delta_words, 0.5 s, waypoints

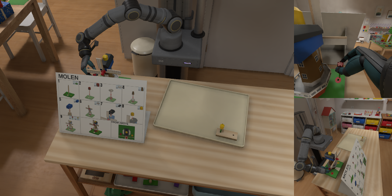R -322 945 1007, 57 69 -44, -49 -15 -86, 7, tips 14 25 104, 14 52 105, 6 38 53. Base. Camera 1055, -3 75 66, 100 5 0

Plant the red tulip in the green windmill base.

R right 4 down 16 near 9 tipaway 1 ccw 1 close 7t501509498i501490497m500500500 B500500500
